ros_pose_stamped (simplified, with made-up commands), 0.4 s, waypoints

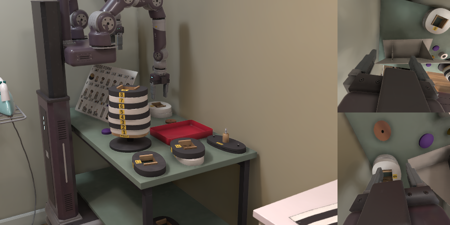R 380 -136 851, -1 9 -100, -100 -2 1, 65. L 301 233 1080, -1 1 -100, 0 -100 -1, 94. Base. Camera -610 -1939 1366, 48 83 -28, 86 -51 -1
right_pose: {position: {x: 0.3802, y: -0.1362, z: 0.8506}, orientation: {x: -0.713, y: 0.700, z: 0.035, w: 0.029}}
right_gripper: {position: 0.0649}
left_pose: {position: {x: 0.3013, y: 0.2329, z: 1.0798}, orientation: {x: -1.000, y: 0.000, z: 0.004, w: 0.003}}
left_gripper: {position: 0.0940}
base: {forward: 0.0000, left: 0.0000, turn_left: 0.000}

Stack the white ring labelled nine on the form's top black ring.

right_pose: {position: {x: 0.3821, y: -0.0349, z: 0.8056}, orientation: {x: -0.667, y: 0.744, z: 0.031, w: 0.035}}
left_pose: {position: {x: 0.3012, y: 0.2337, z: 1.0796}, orientation: {x: -1.000, y: 0.000, z: 0.004, w: 0.002}}
base: {forward: 0.0000, left: -0.0002, turn_left: 0.000}
